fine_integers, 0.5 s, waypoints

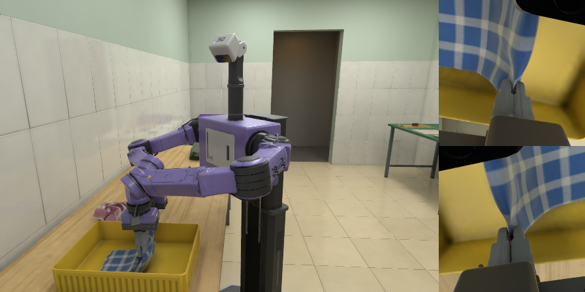R 426 31 115, -1 0 -100, 81 -58 0, 6. L 504 138 115, 0 0 -100, -81 58 1, 4. Base. Camera 730 892 616, -54 -80 -24, -83 56 -1
42602,3132,11470,27938,14348,-109,626,50354,13826,11483,14374,-27906,-74,367,0,0,0

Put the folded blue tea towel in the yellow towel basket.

41886,3858,10070,27967,14326,-91,630,49638,14552,10083,14300,-27980,-18,514,1,0,3
